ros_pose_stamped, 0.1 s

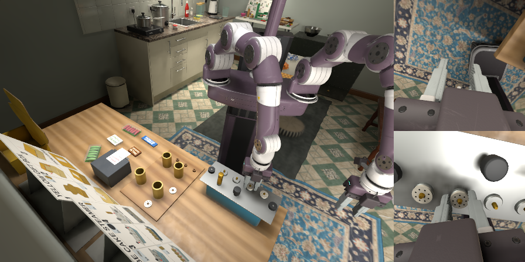R 415 45 100, 1 0 -100, 0 -100 0, 28. L 469 342 172, 0 0 -100, -12 -99 0, 38. Base. Camera 928 -77 746, -75 -16 -64, -26 96 6
right_pose: {position: {x: 0.4154, y: 0.0449, z: 0.0996}, orientation: {x: 1.000, y: -0.002, z: 0.003, w: 0.000}}
right_gripper: {position: 0.0285}
left_pose: {position: {x: 0.4688, y: 0.3424, z: 0.1721}, orientation: {x: -0.998, y: 0.061, z: -0.001, w: 0.000}}
left_gripper: {position: 0.0378}
base: {forward: 0.0000, left: 0.0000, turn_left: 0.000}

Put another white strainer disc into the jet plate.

right_pose: {position: {x: 0.4151, y: 0.0451, z: 0.0993}, orientation: {x: 1.000, y: -0.002, z: 0.002, w: 0.000}}
right_gripper: {position: 0.0435}
left_pose: {position: {x: 0.4689, y: 0.3427, z: 0.1719}, orientation: {x: -0.998, y: 0.061, z: -0.001, w: 0.001}}
base: {forward: -0.0001, left: 0.0000, turn_left: 0.000}
